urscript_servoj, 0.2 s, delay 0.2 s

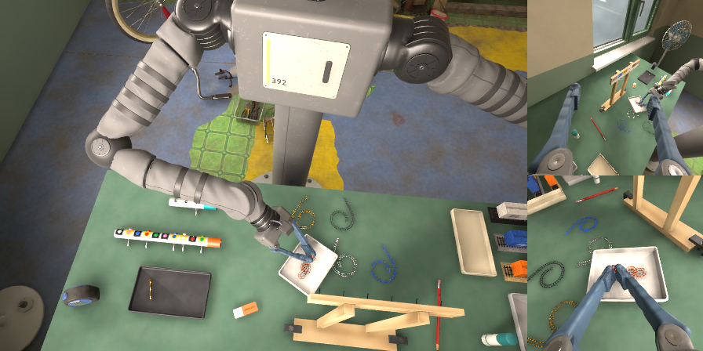R joints 64 32 -101 115 -157 34 25, 419 103 29, 23 76 -61, 96 -30 -1, 0. L joints 5 69 55 103 -103 121 -66, 387 488 484, 62 -65 -44, -72 -69 0, 124. Camera 665 38 911, -46 -10 -88, -22 98 0
servoj([1.1116, 0.5527, -1.7688, 2.0140, -2.7431, 0.6005, 0.4417]) # right
rq_move(255) # right
servoj([0.0918, 1.1978, 0.9617, 1.7980, -1.8057, 2.1159, -1.1498]) # left
rq_move(0) # left

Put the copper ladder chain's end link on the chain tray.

rq_move(191) # right
